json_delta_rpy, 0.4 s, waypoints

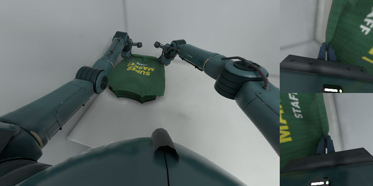R 755 -7 890, 61 34 -71, 78 -8 63, 7. L 781 204 892, 65 1 -76, -76 9 -64, 7. Base. Head 10 48. Camera 106 14 1262, 66 12 -74, 17 -98 0

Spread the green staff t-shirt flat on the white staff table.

{"right": {"position": {"x": 0.2, "y": -0.3, "z": -0.9}, "rotation": {"roll": -0.1, "pitch": 0.0, "yaw": 0.0}, "grip": 0.05}, "left": {"position": {"x": 1.9, "y": 0.3, "z": -1.1}, "rotation": {"roll": 0.0, "pitch": -0.1, "yaw": 0.0}}}
